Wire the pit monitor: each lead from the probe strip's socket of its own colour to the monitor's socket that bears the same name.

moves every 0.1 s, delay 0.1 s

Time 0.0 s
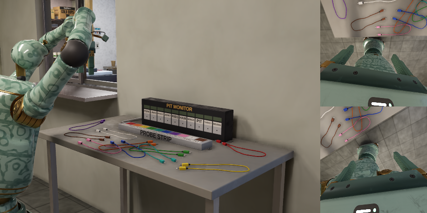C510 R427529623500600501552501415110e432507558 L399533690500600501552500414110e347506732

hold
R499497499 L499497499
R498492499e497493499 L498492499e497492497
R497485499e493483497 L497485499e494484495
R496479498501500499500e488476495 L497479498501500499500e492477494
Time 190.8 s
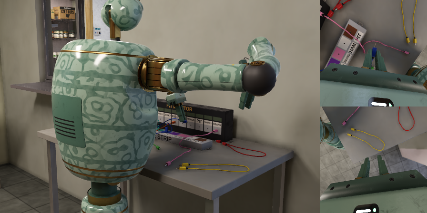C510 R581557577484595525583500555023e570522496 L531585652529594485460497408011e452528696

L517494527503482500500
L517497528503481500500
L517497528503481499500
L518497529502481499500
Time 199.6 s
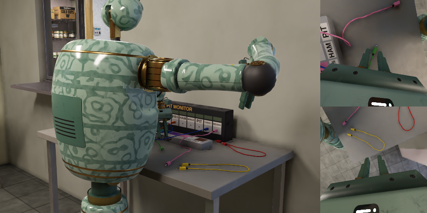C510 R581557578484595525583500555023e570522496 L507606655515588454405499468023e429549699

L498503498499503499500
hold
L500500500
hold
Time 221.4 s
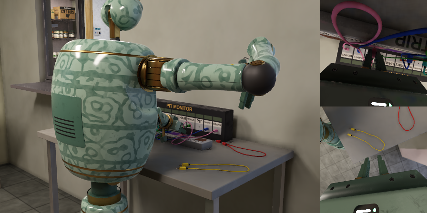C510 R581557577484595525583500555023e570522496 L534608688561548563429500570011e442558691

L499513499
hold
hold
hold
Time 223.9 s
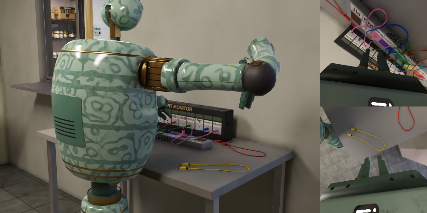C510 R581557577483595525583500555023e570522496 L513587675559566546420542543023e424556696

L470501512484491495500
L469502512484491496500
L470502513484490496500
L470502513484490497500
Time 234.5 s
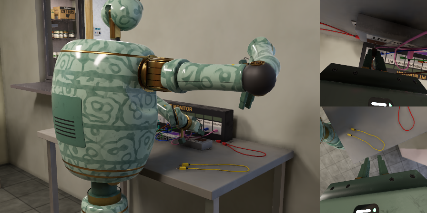C510 R581557577484595525583500555023e570522496 L553605669561549562429500570011e469550679

L499505500
L499505500
L500506500
L500504500
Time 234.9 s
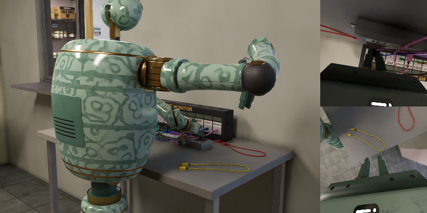C510 R581557577484595525583500555023e570522496 L553607669561549562429500570011e470551678

hold
hold
hold
L500505500
L500508500499500501500
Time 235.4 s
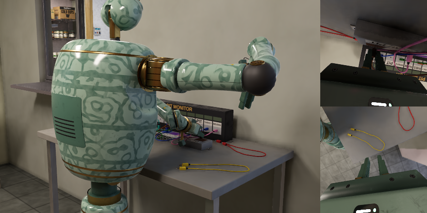C510 R581557577484595525583500555023e570522496 L553607669561549562429500570011e470551678

L500511500
L500513500498500502500
L500513500
L500512500
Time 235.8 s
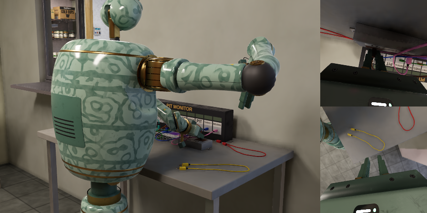C510 R581557577484595525583500555023e570522496 L553609669561549563428499570011e470552677

hold
hold
L500512500497500503500
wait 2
L500508500
L500505500
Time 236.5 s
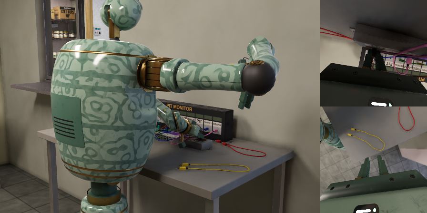C510 R581557577484595525583500555023e570522496 L553609669561548563428499570011e470552677

L500503500
L500501500498500502512
L500500500
L500499500
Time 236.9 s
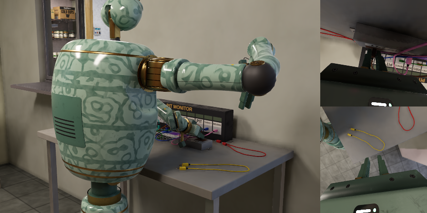C510 R581557577484595525583500555023e570522496 L553609669560551562428499570023e470552677

L499499499
L498499499
L496495496
R499500500 L492490491499500500500
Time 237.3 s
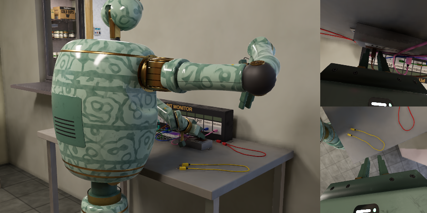C510 R581557577484595525583500555023e570522496 L553608668560551562428499570023e469552678

R495502503500498500500 L486482485497499499500
R489504508500496501500 L481474481494497497500e493497508
R480507515500493502500 L480470479489495496500e492497509
R473509520500490502500 L480468480485493496500e491499508
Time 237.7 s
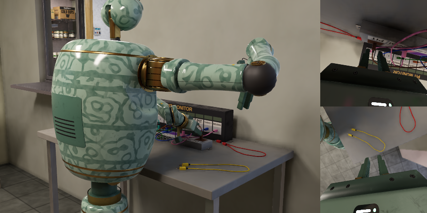C510 R579558579482595524582500558023e571522498 L548601663560553560427504569023e467551680

R467512525501488502500 L480470485484492496500e490501508
R463513529501487503500 L480473491484491495500e488500509
R461514530501486504500 L478478498484490495500
R460514530502486504500 L475482504484490496500
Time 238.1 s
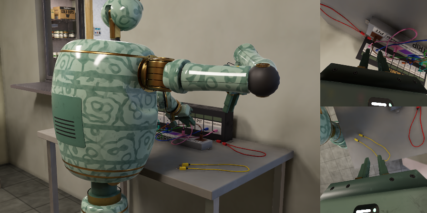C510 R566563590475595521571503571023e576525507 L539589656557562553421523557023e463551684

R461515530503486504500 L471486510484490497500
R461514530503486504500 L469488514484490497500
R461514530503486504500 L468490517484490497500
R461514530503486504500 L467490518484489497500
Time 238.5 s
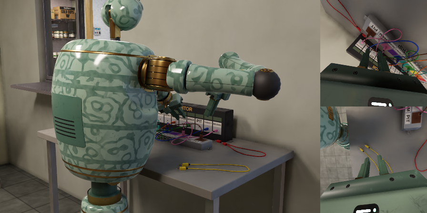C510 R549569603466592518554504584023e582530523 L527582660554571545416539538023e452550691

R461514530504486505500 L467490518484488498500
R462513529504487505500 L467490517484488499500
R465512526504488504500 L467490517484489499500
R470511523504490503500 L467490517485489499500
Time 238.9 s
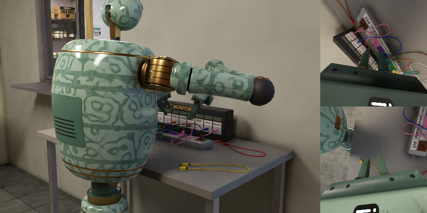C510 R532576616456589514535503594023e583538542 L513578667550579536414548514023e435547698

R478508517503493503500 L467490517485488499500
R486504510502495502500 L468490517485487500500
R494502505 L468489517486487501500
L468489517486488501500
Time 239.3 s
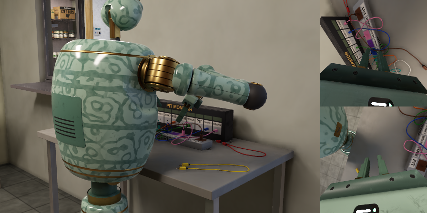C510 R522579624451587511524501597023e581543553 L499574675546585525414550487023e416541701

L467489517486488501500
L467490517486487501500
L468490517486487502500
L468490516486487503500
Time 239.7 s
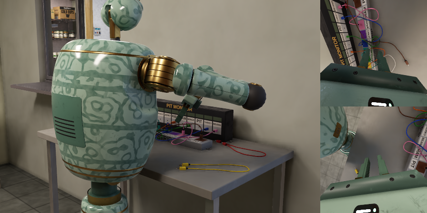C510 R522579624451586511523500597023e581543554 L486569682541590515418543462023e397534700

L468489516487487503500
L467489517487487503500
L467489517487487504500
L467489517487487504500
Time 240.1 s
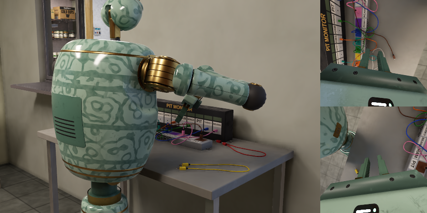C510 R522579624451586512523500597023e581543554 L472565689535593504427530439023e381528694

L468489517488486505500
L468489516488487505500
L472491514490488505500
L476492512492490504500
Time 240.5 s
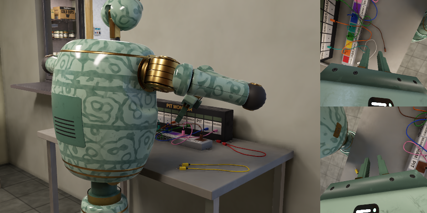C510 R522579624451586512523500597023e581543554 L456560697529595491441511420023e371523687

L481494509493492504500
L486495506495495503500
L493497503498497502500
hold
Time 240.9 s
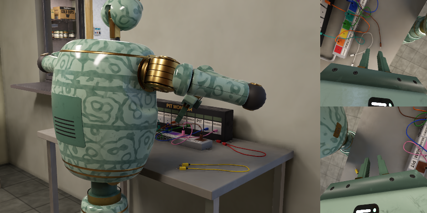C510 R522579624451586512523500597023e581543554 L450557701526595485449501414023e369522685

L500500500500500500500
hold
hold
hold
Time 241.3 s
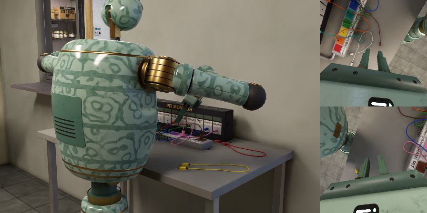C510 R522579624451587512523500597023e581543554 L449557701526595485450500414023e368522685

hold
B500502500
B500506500
B500512500
B500519500
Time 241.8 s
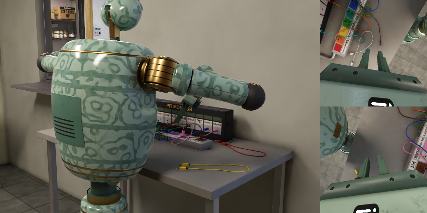C510 R521579625451586512523500597023e580543554 L448557702526595485450500414023e368522686

B500526499
B500531499
B500537499
B500542499
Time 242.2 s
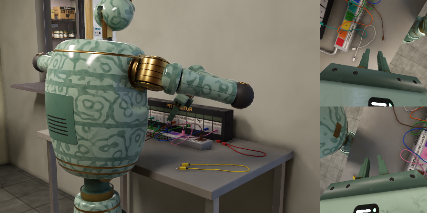C510 R513579633451586512523500597023e573543561 L440557710526595485449500414023e360522693

B501546499
B501549499
L500500500 B500552499
B500555499
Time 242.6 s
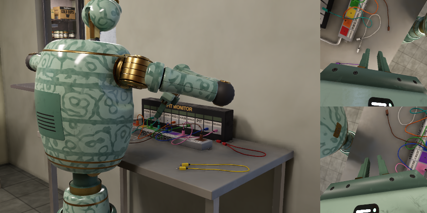C510 R497580649451586512524500597023e555543578 L424557727526595485449500414023e343522711

B500557499
B500557499
B500556499
B500555499
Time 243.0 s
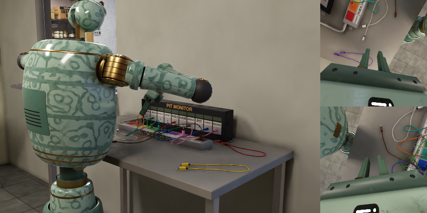C510 R481579664451587512524500597023e541543591 L408557741526595485449500414023e330522724

B500554499
B501552499
B501548499
B500544499
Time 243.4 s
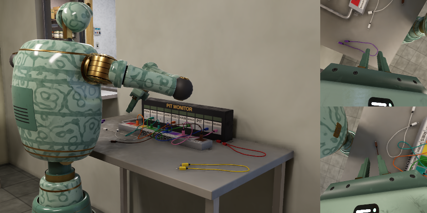C510 R463579681451587512524500597023e521543610 L391557759526595485449500414023e310522744

B500540500
B500535500
B500528499
B500522499
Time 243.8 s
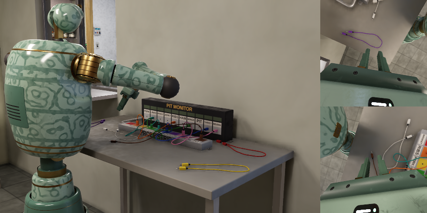C510 R453579691451587512524500597023e512543618 L381557769526595485448500414023e301522753

B500516500
B500510500
hold
hold
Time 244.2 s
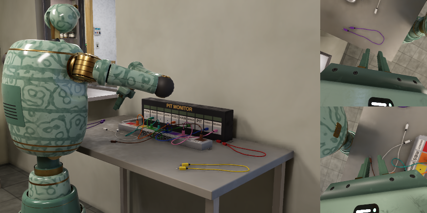C510 R449579695451587512525500597023e507543623 L376557773526595485448500414023e296522758

hold
hold
hold
hold
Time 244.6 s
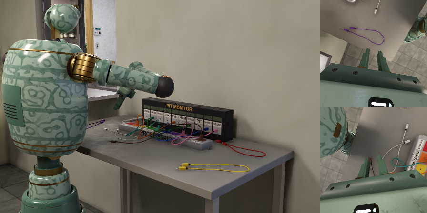C510 R449579695451587512525500597023e507543623 L377557773526595485448500414023e296522758

hold
R500505498
R499512496
R498521493
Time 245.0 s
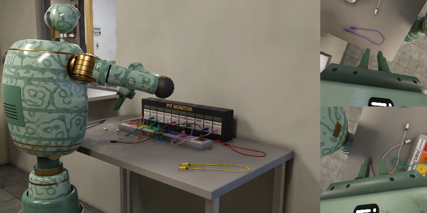C510 R449582694451586512525500597023e507545622 L377557773526595485448500414023e296522758

R497529491500499500500
R497537489
R497541487
R497539487501499500500
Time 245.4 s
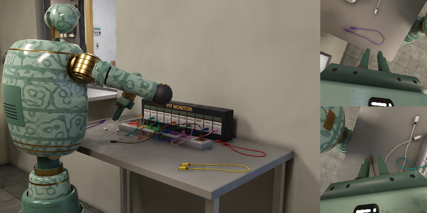C510 R448597690451586512524500597023e504553617 L377557773526595485448500414023e296522758

R497533489
R498525493
R498516495
R499507497
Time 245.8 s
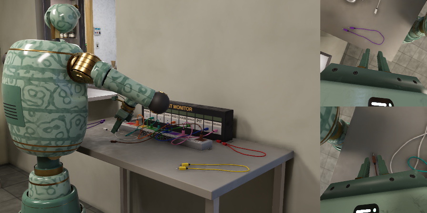C510 R447608686451586512523500597023e502559613 L377557773526595485448500414023e296522758

hold
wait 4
R500499501
hold
hold
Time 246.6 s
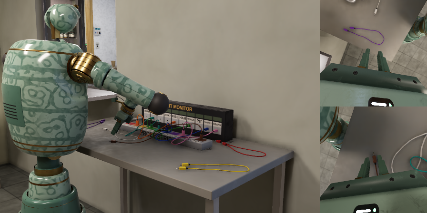C510 R447609686451586512523500597023e502559613 L377557773526595485448500414023e296522758

hold
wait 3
R499504499
R499509499
R498514499500501499500
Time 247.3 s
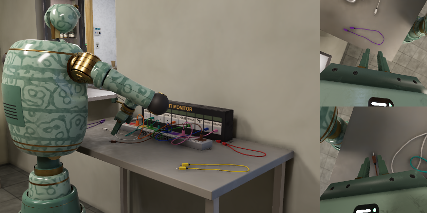C510 R446611686451586512523500597023e501560613 L377557773526595485448500414023e296522758

R498516499
R499515499500501500500
R500513499
R500511499
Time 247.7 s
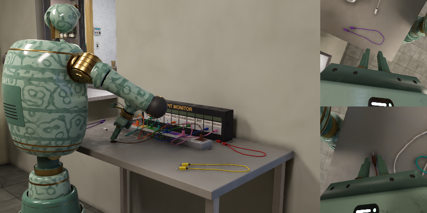C510 R446617686451587512524500597023e499564612 L377557773526595485448500414023e296522758

R500509500
R500506500
R500504500
hold
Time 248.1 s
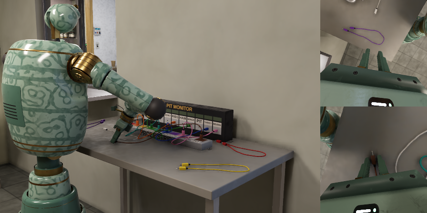C510 R446620686451587512524500597023e499565612 L377557773526595485448500414023e296522758

R500503499500500500477
hold
hold
hold
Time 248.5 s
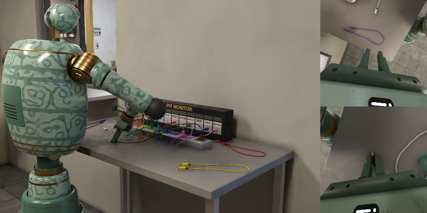C510 R446620686451586512524500597011e499565611 L377557773526595485448500414023e296522758

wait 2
R500496500
R500488499499501499500
R503474497499504499500
R507463494498506498500
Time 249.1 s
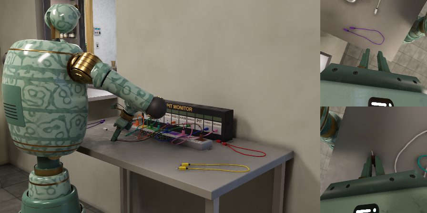C510 R447614685453587513527500596011e500562611 L377557773526595485448500414023e296523758

R513457491496510497500
R517455487494514496500
R519456485494517495500
R520459485494518495500
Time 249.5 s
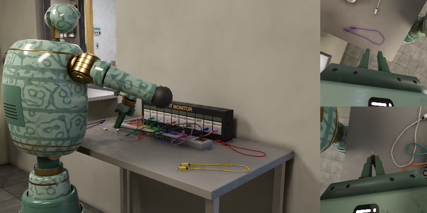C510 R452598681459590515542504591011e505552608 L377557773526595485448500414023e296522758

R523464484495518496500
R527469483495518496500
R533477483496518496500
R538484482497518496500
